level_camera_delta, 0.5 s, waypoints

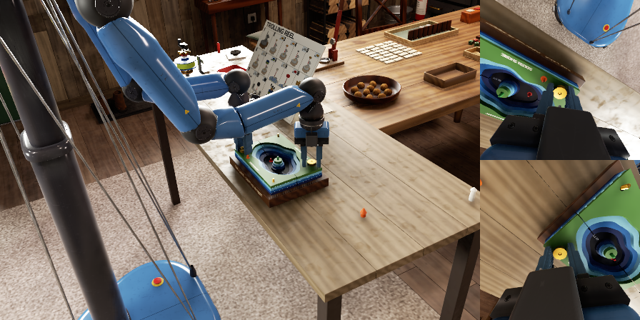R 148 753 1130, 0 100 0, -99 0 13, 31. L -50 753 1230, 1 100 0, -71 0 70, 26. Base. Camera 830, -4 54 84, 100 8 0

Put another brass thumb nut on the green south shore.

R501491500500501500502 L500490499500500500508 B500500500
